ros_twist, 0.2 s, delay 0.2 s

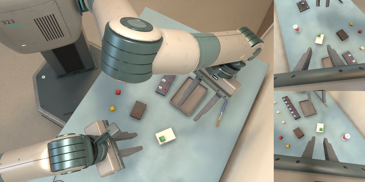R 548 212 138, -7 56 -82, 99 12 0, 30. L 491 405 120, 30 -50 -81, -88 -47 -4, 56. Camera 663 190 895, -33 9 -94, 26 97 0

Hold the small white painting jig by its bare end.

right_twist: {linear: {x: -0.003, y: 0.092, z: -0.071}, angular: {x: 0.00, y: 0.00, z: 0.00}}
right_gripper: {position: 0.030}
left_twist: {linear: {x: 0.052, y: -0.055, z: -0.079}, angular: {x: 0.11, y: 0.10, z: -0.50}}
left_gripper: {position: 0.056}
